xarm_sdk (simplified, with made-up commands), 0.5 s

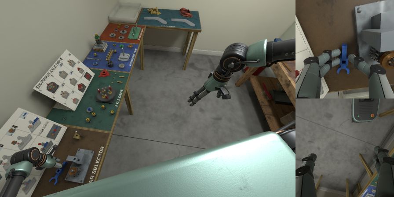R 367 -364 397, 0 0 -100, 0 100 0, 126, tips 0 -75 146, 12 74 147, -12 74 147. L 331 469 68, 0 0 -100, -60 -80 0, 17, tips 0 17 144, 12 -18 146, -12 -18 146. Base. Camera 121 -18 884, 54 -14 -83, -25 -97 0
right.set_servo_cartesian([366.8, -364.3, 397.4, 179.9, -0.1, -179.9])
right.set_gripper_position(850)
right.move_thumb(0.0, -74.9, 145.6)
right.move_index(11.5, 73.6, 146.7)
right.move_middle(-11.5, 73.6, 146.7)
left.set_servo_cartesian([331.1, 469.5, 68.3, 179.9, -0.1, -36.7])
left.set_gripper_position(115)
left.move_thumb(0.0, 16.5, 144.3)
left.move_index(11.5, -17.5, 145.8)
left.move_middle(-11.5, -17.7, 145.7)
base.move(0.0, 0.0, 0.0)

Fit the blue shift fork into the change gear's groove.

right.set_servo_cartesian([367.1, -364.4, 397.3, 179.9, -0.1, -179.9])
left.set_servo_cartesian([332.0, 469.2, 64.5, 179.9, 0.0, -36.7])
left.set_gripper_position(165)
left.move_thumb(0.0, 21.4, 145.9)
left.move_index(11.5, -20.5, 146.7)
left.move_middle(-11.5, -20.0, 146.5)
